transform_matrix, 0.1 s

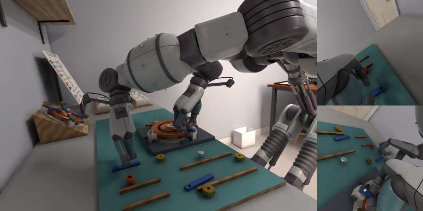R 650 69 53, 8 -20 -98, 94 35 0, 1, tips 24 42 133, 27 70 134, 9 56 78. L 886 143 33, -1 0 -100, 2 -100 0, 11, tips 24 -36 133, 26 -80 136, 9 -54 92. Base. Camera 923 626 313, -30 -92 -25, -94 33 -9
right matrix: -0.343 0.936 0.076 0.650 0.915 0.352 -0.198 0.069 -0.212 0.002 -0.977 0.053; gripper: 0.001; thumb: 0.024 0.042 0.133; index: 0.027 0.070 0.134; middle: 0.009 0.056 0.078
left matrix: 1.000 0.016 -0.013 0.886 0.016 -1.000 0.004 0.143 -0.013 -0.004 -1.000 0.033; gripper: 0.011; thumb: 0.024 -0.036 0.133; index: 0.026 -0.080 0.136; middle: 0.009 -0.054 0.092
base: 0.000 0.000 0.000

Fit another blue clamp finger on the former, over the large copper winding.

right matrix: -0.343 0.936 0.073 0.650 0.914 0.351 -0.203 0.069 -0.216 -0.004 -0.976 0.048; gripper: 0.000; thumb: 0.026 0.049 0.131; index: 0.028 0.063 0.132
left matrix: 1.000 0.015 -0.005 0.888 0.015 -1.000 0.003 0.143 -0.005 -0.003 -1.000 0.014; thumb: 0.025 -0.036 0.134; middle: 0.009 -0.054 0.093
